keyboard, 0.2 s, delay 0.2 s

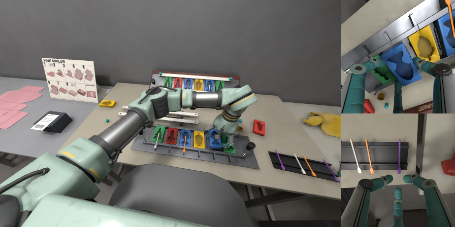R 664 472 112, -1 100 0, 73 0 -69, 28, tips 0 -22 147, 19 11 147, -19 11 146. L 223 475 288, -1 100 -1, -99 -1 16, 65, tips 0 44 147, 33 -20 146, -34 -20 146. Base. Camera 541, 0 73 69, 100 1 0

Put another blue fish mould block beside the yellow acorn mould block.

L> x15
